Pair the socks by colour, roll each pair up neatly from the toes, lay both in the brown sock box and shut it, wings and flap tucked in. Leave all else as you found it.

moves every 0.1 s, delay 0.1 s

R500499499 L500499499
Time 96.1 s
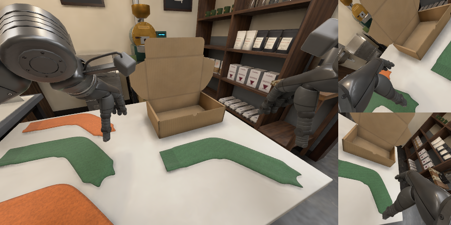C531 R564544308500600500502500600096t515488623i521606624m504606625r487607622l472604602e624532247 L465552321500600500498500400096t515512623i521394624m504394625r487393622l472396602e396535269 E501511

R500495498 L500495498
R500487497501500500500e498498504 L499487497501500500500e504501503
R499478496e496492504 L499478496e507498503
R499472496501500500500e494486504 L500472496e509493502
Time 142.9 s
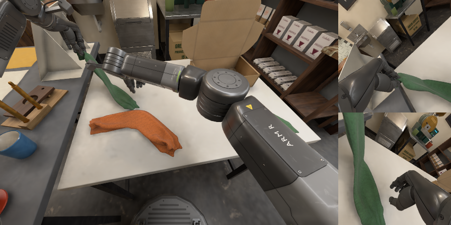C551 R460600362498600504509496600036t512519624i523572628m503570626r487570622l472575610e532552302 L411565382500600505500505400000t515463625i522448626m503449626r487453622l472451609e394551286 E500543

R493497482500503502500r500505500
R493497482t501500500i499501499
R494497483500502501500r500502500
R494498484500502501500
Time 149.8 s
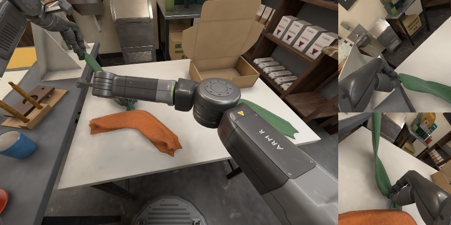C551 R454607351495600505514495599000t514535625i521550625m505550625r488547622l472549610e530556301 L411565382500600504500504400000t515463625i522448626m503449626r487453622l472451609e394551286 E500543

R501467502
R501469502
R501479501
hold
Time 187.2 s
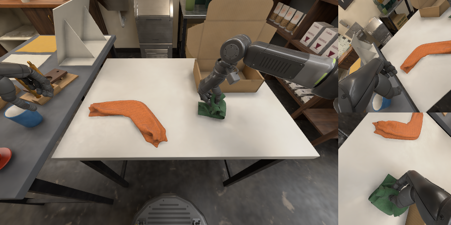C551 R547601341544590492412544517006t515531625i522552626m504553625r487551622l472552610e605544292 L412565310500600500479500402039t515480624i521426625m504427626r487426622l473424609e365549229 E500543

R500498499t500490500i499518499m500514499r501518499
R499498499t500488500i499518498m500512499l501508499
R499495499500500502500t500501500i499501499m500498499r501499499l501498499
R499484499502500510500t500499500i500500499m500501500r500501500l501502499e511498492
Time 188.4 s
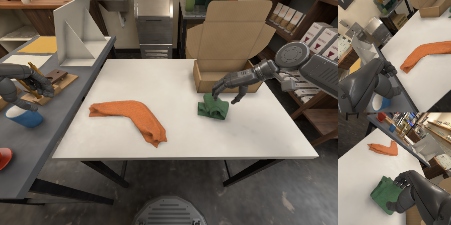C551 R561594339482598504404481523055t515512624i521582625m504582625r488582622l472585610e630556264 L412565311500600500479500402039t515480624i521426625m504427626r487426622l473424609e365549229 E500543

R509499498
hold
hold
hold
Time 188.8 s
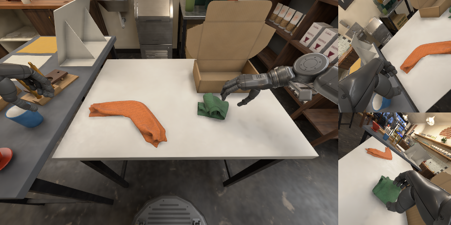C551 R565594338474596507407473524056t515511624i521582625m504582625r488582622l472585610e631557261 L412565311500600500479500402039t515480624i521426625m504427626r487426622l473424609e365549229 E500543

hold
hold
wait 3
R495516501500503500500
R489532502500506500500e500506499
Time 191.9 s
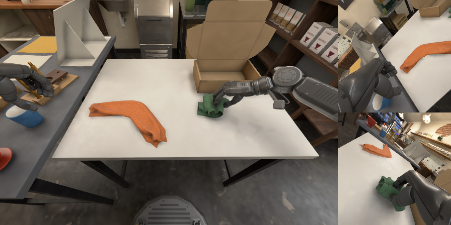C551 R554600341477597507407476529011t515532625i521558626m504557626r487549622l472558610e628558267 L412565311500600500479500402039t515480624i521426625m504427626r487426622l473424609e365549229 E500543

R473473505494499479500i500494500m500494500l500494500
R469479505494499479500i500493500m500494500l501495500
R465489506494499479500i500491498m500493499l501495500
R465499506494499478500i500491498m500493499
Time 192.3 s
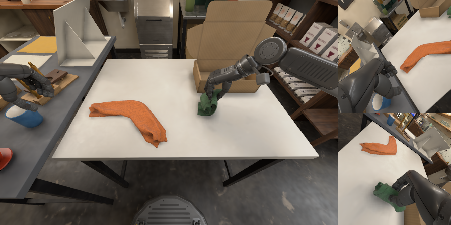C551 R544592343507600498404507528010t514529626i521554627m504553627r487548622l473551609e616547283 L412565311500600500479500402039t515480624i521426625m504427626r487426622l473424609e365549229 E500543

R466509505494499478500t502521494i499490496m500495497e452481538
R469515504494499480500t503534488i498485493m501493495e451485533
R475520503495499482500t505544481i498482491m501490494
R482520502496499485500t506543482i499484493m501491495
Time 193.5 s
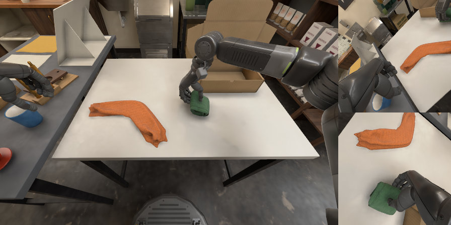C551 R529599345538592489411540524032t515523624i521570625m504570625r488568621l472571609e593541298 L412565311500600500479500402039t515480624i521426625m504427626r487426622l473424609e365549229 E500543

R513468493506500520500t500493500i500507500m500507500
R526471489506500521500t500494500l500506500e548504470
R536475486505500520500
R538478485505500519500m500501500r500501500
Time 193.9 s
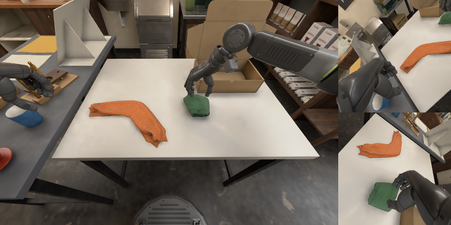C551 R536587342511599498404511526045t515516625i521577625m504577625r487577622l472580609e611543287 L412565311500600500479500402039t515480624i521426625m504427626r487426622l473424609e365549229 E500543

R526487489503500512500
hold
hold
hold
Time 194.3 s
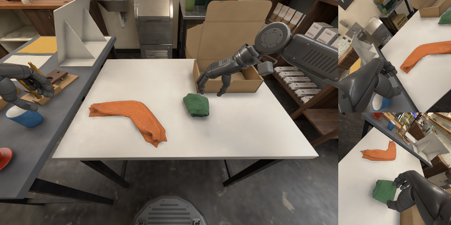C551 R542584340500600501403500526046t515516625i521577625m504577625r487578622l472580609e618546280 L412565311500600500480500402039t515480624i521426625m504427626r487426622l473424609e365549229 E500543

hold
R501498499
hold
hold
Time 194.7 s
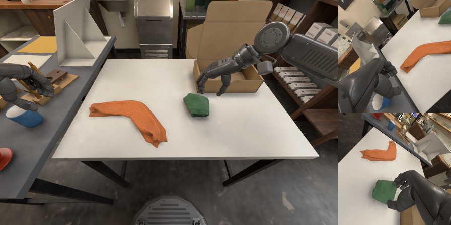C551 R542584340500600500403500526046t515516625i521577625m504577625r487578622l472580609e618546281 L412565311500600500479500402039t515480624i521426625m504427626r487426622l473424609e365549229 E500543

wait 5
B500502500
B498508501
B495519504
B491531506
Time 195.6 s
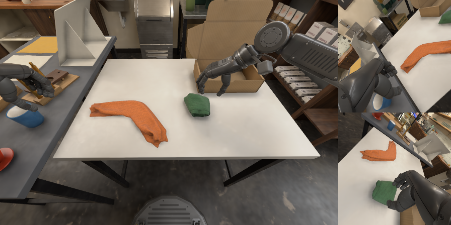C551 R541585340500600500403500526046t515516625i521577625m504577625r487578622l472580609e616546280 L412565311499600500479500402039t515480624i521426625m504427626r487426622l473424609e363549228 E500543

B489542508
B486551509
B485557510
B484560511
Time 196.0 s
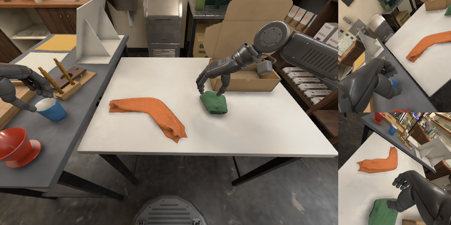C551 R541584340500600500403500526046t515516625i521577625m504577625r487578622l472580609e618545281 L412566311500600500480500402039t515480624i521426625m504427626r487426622l473424609e365549228 E500543

B483563511
B483562511
B484559511
B485554510
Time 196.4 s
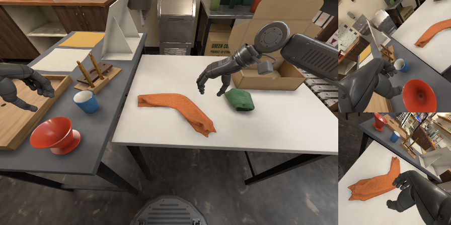C551 R542584340501600500403501526046t515516625i521577625m504577625r487578622l472580609e619546281 L412566311500600500479500402039t515480624i521426625m504427626r487426622l473424609e366549229 E500543

B487547509
B490538507
B493527505
B496516503
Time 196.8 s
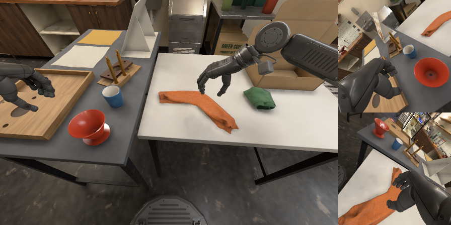C551 R543584340501600500403501526046t515516625i521577625m504577625r487578622l472580609e620546281 L413566311500600500479500402039t515480624i521426625m504427626r487426622l473424609e366549230 E500543

hold
hold
hold
hold
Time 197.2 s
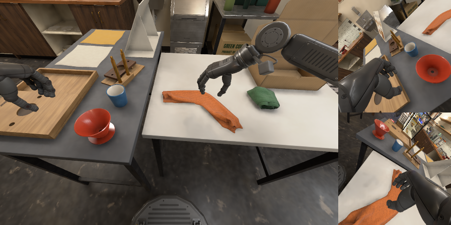C551 R542584340500600500403500526046t515516625i521577625m504577625r487578622l472580609e618546280 L412565311500600500479500402039t515480624i521426625m504427626r487426622l473424609e365549229 E500543

hold
hold
hold
hold
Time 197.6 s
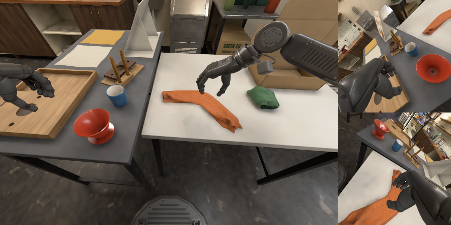C551 R542584340501600500403500526046t515516625i521577625m504577625r487578622l472580609e618546281 L412566311500600500480500402039t515480624i521426625m504427626r487426622l473424609e365549229 E500543

R510501493501510501500t500499500i500502501m500502500r500502500l500502500
R518502487501519501500t500495500i500506501m500505500r500505500l500505500
R523502483501524502500i500505500
R522503483501524502500
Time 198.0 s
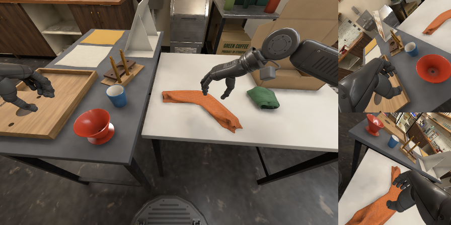C551 R547585336499600501411499546054t515513625i521581626m504581625r487582622l472584609e625546272 L412565311500600500479500402039t515480624i521426625m504427626r487426622l473424609e365549229 E500543

R522504484501524502500
R522504484501524502500
R522503484501524502500
R522504483501524502500
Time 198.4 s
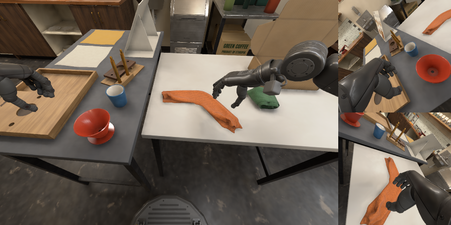C551 R556587330497600504432496573056t515511625i521582625m504582625r487583622l472585609e632547259 L412565311500600500479500402039t515480624i521426625m504427626r487426622l473424609e365549229 E500543

R522509484501521501500
R522518484500517501500
R523530483500510501500
R523537483500504500500
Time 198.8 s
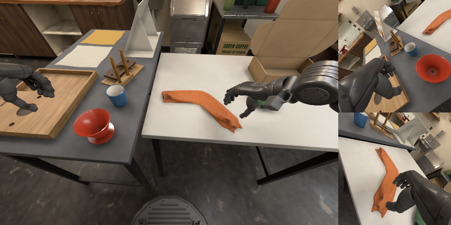C551 R566596323497600506452493587056t515511625i521582625m504582625r487583622l472585609e637550247 L412565311500600500479500402039t515480624i521426625m504427626r487426622l473424609e365549229 E500543

R516527488
R506511496
hold
hold
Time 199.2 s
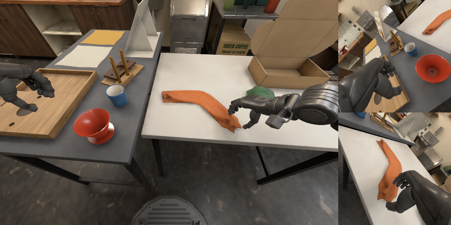C551 R569601321497600506452494587056t515511625i521582625m504582625r487583622l472585609e638552242 L412565311500600500479500402039t515480624i521426625m504427626r487426622l473424609e365549229 E500543

R500499500
hold
hold
R501499500 L501499500
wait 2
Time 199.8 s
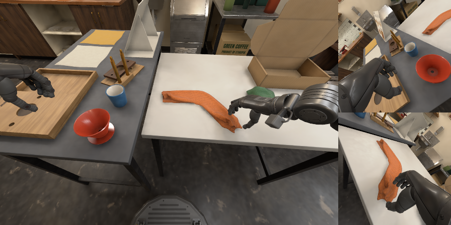C551 R569601321497600505452494587056t515511625i521582625m504582625r487583622l472585609e638552242 L412565311500600500479500402039t515480624i521426625m504427626r487426622l473424609e365549229 E500543

hold
R492508511
R486516520e493499528
R486521518 L500500501
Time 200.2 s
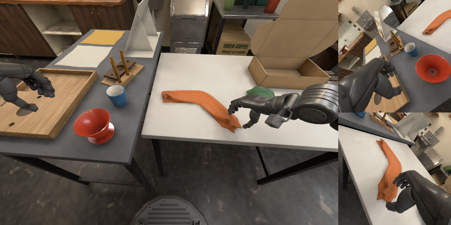C551 R567603324497600505452494587056t515511625i521582625m504582625r487583622l472585609e637552248 L412565311500600500479500402039t515480624i521426625m504427626r487426622l473424609e365549230 E500543

R493519511t500504500i500497500m500497500r500497500l500498500
R497512504501500501500t500506500i500495500m500495500r500495500l500496500
R499504502i500495500m500495500r500495500l500496500
R499502502502500501500i500495500m500495500r500495500l500496500
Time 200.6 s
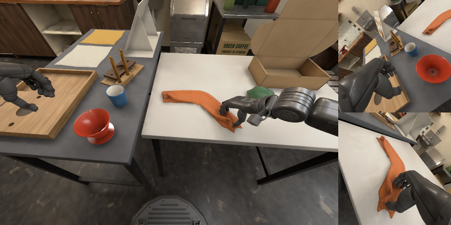C551 R564609328497600506452493587051t515513625i521579625m504579625r487579622l472582609e636552252 L412565311500600500479500402039t515480624i521426625m504427626r487426622l473424609e365549229 E500543

R499502503502500501500t500505500i500495500m500495500r500495500l500496500
R500502502502500501500i500495500m500495500r500495500l500496500
R500502502502500501500i500495500m500495500r500495500l500496500
R500502502502500501500t500505500i500495500m500495500r500495500l500496500
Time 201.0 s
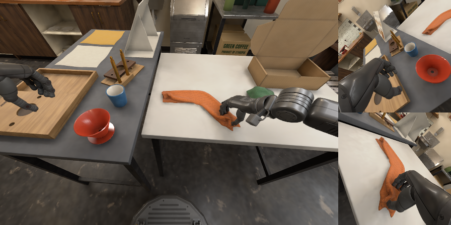C551 R564609329496600508452491587042t515516625i521573625m504573625r487573622l472577609e636553252 L412565311500600500479500402039t515480624i521426625m504427626r487426622l473424609e365549230 E500543

R499502503502500502500t500505500i500495500m500495500r500495500l500495500
R499502503502500502500t501506500i500495500m500495500r500495500l500495500
R500503503502500501500t501506500i500495500m500495500r500495500l500495500
R500503502502500501500t501506500i500495500m500495500r500495500l500495500
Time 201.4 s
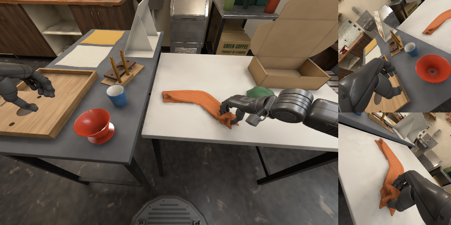C551 R563609330494599510452488587032t514519625i521567625m504567625r487567622l472571609e636553252 L412565311500600500479500402039t515480624i521426625m504427626r487426622l473424609e365549230 E500543

R499503502502500501500t500506500i500495500m500495500r500495500l500495500
R499503502502500502500t500506500i500495500m500494500r500495500l500495500
R499503503502500501500t500506500i500495500m500494500r500495500l500494500
R500503503502501501500t501506500i500495500m500494500r500495500l500494500
